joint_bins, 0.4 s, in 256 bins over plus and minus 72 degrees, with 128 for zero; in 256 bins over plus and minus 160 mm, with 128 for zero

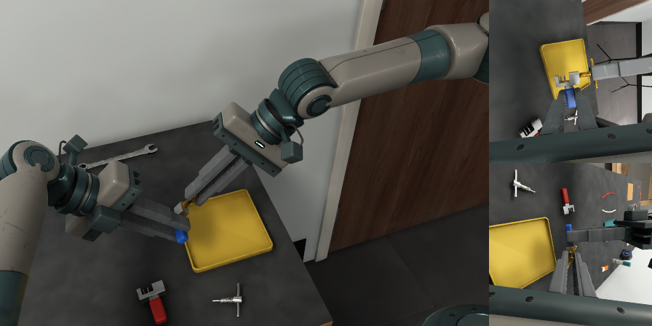R joints 90 -9 -91 84 82 -44 -67, 524 380 916, 6 70 -71, 27 67 69, 11. L joints 60 80 -60 95 129 -84 7, 492 426 882, -6 -71 -70, -6 -70 71, 18. Torso joints 593. Camera 12 473 1506, 67 -23 -71, -34 -94 0

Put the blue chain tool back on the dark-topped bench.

132 128 124 129 132 131 65 0 128 128 128 128 128 128 128 1 128
